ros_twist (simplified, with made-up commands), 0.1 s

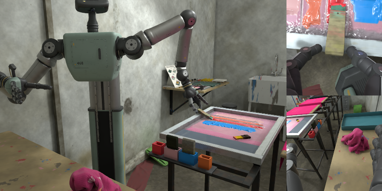R 491 -113 1159, 30 94 -17, 95 -32 -8, 126, tips 0 -75 145, 23 74 147, 0 74 147, -23 74 147. L -44 616 951, 20 42 -89, 87 -49 -3, 41, tips 0 30 145, 23 -99 132, 0 -29 147, -23 -98 133. Base. Camera 1366 466 1327, -97 -13 -20, -13 99 -2

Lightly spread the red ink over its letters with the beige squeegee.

right_twist: {linear: {x: 0.000, y: 0.000, z: 0.000}, angular: {x: 0.00, y: 0.00, z: 0.00}}
right_gripper: {position: 0.126}
right_thumb: {thumb_x: 0.000, thumb_y: 0.000, thumb_z: 0.000}
right_index: {index_x: 0.000, index_y: 0.000, index_z: 0.000}
right_middle: {middle_x: 0.000, middle_y: 0.000, middle_z: 0.000}
right_ring: {ring_x: 0.000, ring_y: 0.000, ring_z: 0.000}
left_twist: {linear: {x: 0.001, y: 0.005, z: -0.007}, angular: {x: 0.00, y: 0.00, z: 0.00}}
left_gripper: {position: 0.042}
left_thumb: {thumb_x: 0.000, thumb_y: 0.000, thumb_z: 0.000}
left_index: {index_x: 0.000, index_y: 0.000, index_z: 0.000}
left_middle: {middle_x: 0.000, middle_y: 0.000, middle_z: 0.000}
left_ring: {ring_x: 0.000, ring_y: 0.000, ring_z: 0.000}
cmd_vel: {linear: {x: 0.000, y: 0.000}, angular: {z: 0.00}}
